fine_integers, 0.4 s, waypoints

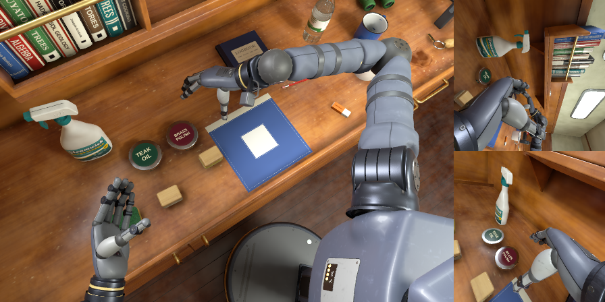R 457 -373 160, 21 26 -94, 96 -24 15, 96, tips 15 -12 123, 21 106 124, 4 106 125, -13 107 122, -28 104 102. L 521 -71 305, -42 -81 42, -70 58 42, 96, tips 15 10 124, 21 -104 124, 4 -104 125, -13 -105 122, -28 -103 103. Camera 364 0 868, 1 -35 -94, -98 -21 6
45706,-37349,15993,-23679,-18941,-5087,9600,1494,-1203,12307,2112,10565,12424,395,10633,12532,-1255,10668,12163,-2815,10435,10223,52050,-7147,30503,8199,-8145,5423,9600,1504,1041,12359,2110,-10402,12444,399,-10436,12529,-1250,-10487,12158,-2814,-10313,10293

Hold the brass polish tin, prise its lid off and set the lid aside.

51063,-33266,10386,-21874,-21379,-1645,9600,1492,-1200,12307,2113,10562,12425,393,10631,12533,-1256,10666,12164,-2816,10434,10224,52217,-10138,27306,6258,-5094,4204,9600,1505,1063,12318,2110,-10408,12441,397,-10416,12531,-1256,-10491,12154,-2815,-10336,10323
